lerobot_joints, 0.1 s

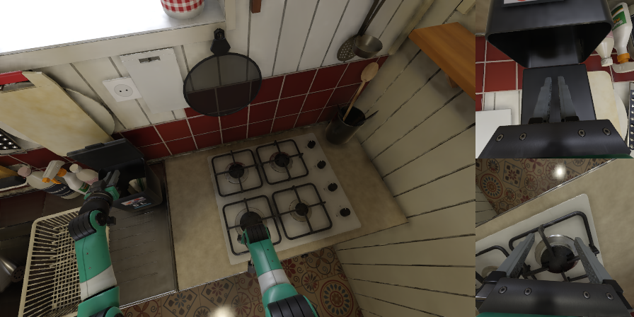R joints -28 37 17 0 -54 28, 335 -23 73, 0 0 -100, 0 100 0, 80. L joints 38 10 85 8 -39 -9, 424 504 263, 71 44 -55, -53 85 0, 12. Torso joints 566. Base. Camera 261 15 924, 44 11 -89, 23 -97 0
{"right_j1.pos": -27.8, "right_j2.pos": 36.8, "right_j3.pos": 17.4, "right_j4.pos": 0.0, "right_j5.pos": -54.3, "right_j6.pos": 27.8, "right_grip.pos": 100, "left_j1.pos": 37.9, "left_j2.pos": 9.6, "left_j3.pos": 85.4, "left_j4.pos": 7.7, "left_j5.pos": -39.0, "left_j6.pos": -9.3, "left_grip.pos": 15, "t1.pos": 565.5, "forward.pos": 0.0, "left.pos": 0.0, "turn_left.pos": 0.0}

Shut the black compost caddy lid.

{"right_j1.pos": -27.8, "right_j2.pos": 36.8, "right_j3.pos": 17.5, "right_j4.pos": 0.0, "right_j5.pos": -54.2, "right_j6.pos": 27.8, "right_grip.pos": 100, "left_j1.pos": 38.2, "left_j2.pos": 7.8, "left_j3.pos": 98.0, "left_j4.pos": 8.3, "left_j5.pos": -42.5, "left_j6.pos": -8.6, "left_grip.pos": 15, "t1.pos": 565.6, "forward.pos": 0.0, "left.pos": 0.0, "turn_left.pos": 0.0}
